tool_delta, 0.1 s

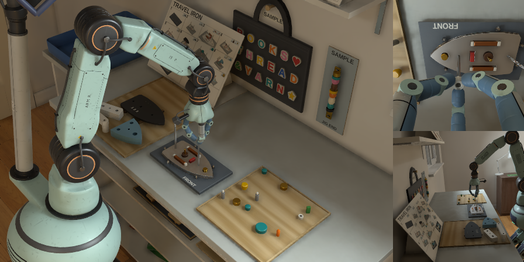R 12 1116 1373, 1 100 0, -20 0 98, 11, tips 0 -13 146, 12 6 146, -13 7 146. Base. Camera 1261, 0 62 78, 100 0 0

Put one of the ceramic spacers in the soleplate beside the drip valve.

R500500507500500500489t500505498i492496496m507496496
